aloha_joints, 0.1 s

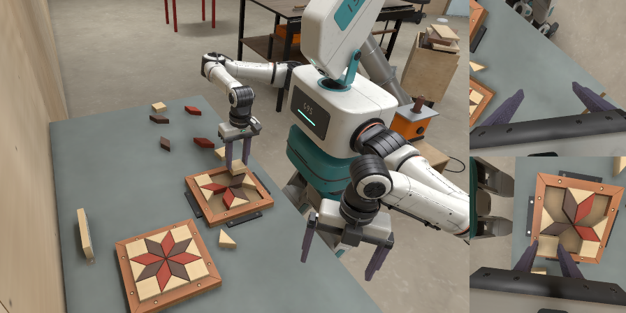R joints 95 27 -84 118 -83 95 -3, 351 -68 928, 1 0 -100, 100 6 1, 50. L joints 153 85 -126 111 -75 113 -103, 330 440 1028, 0 0 -100, -77 64 0, 128. Torso joints 307. Base. Camera 726 740 1657, -32 -72 -62, -92 38 4
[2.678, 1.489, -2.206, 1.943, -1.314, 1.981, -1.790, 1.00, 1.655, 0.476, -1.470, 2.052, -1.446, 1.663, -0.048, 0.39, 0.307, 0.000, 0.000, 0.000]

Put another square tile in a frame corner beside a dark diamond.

[2.678, 1.489, -2.205, 1.943, -1.314, 1.981, -1.790, 1.00, 1.650, 0.476, -1.475, 2.054, -1.453, 1.660, -0.048, 0.31, 0.307, 0.000, 0.000, 0.000]
